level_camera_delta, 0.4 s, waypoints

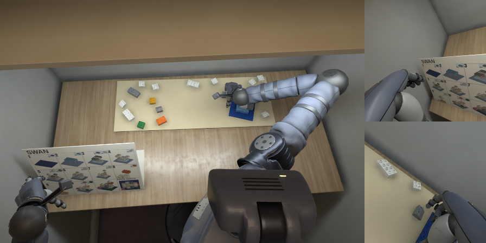R 246 1020 545, 0 100 -1, 0 1 100, 54, tips 15 -1 125, 15 94 125, 6 43 74, -10 40 65, -21 39 59. L -402 758 59, 0 100 0, 74 0 -68, 96, tips 15 12 123, 21 -106 124, 4 -106 125, -13 -107 122, -28 -104 102. Camera 1098, 2 93 37, 100 -2 0

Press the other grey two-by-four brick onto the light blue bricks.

R349500520500464500501t500500500i500500500m500500500r500500501l500500500 L500500500
